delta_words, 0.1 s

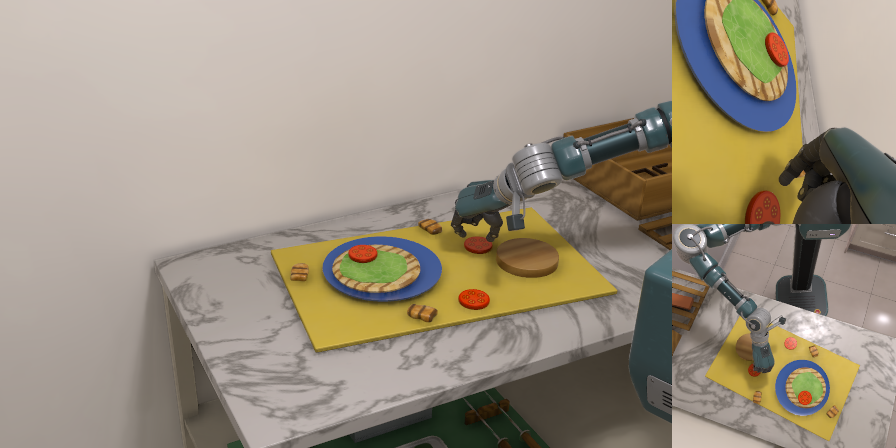R 255 861 1476, 12 91 39, -95 -1 31, 22, tips 15 21 125, 15 73 126, 6 44 74, -10 40 66, -21 39 59. Base. Camera 920, -1 49 87, 100 1 0

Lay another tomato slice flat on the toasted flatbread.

R right 3 down 22 tipaway 0 open 1t500500500i500500500m500500500r500500500l500500500 B500500500
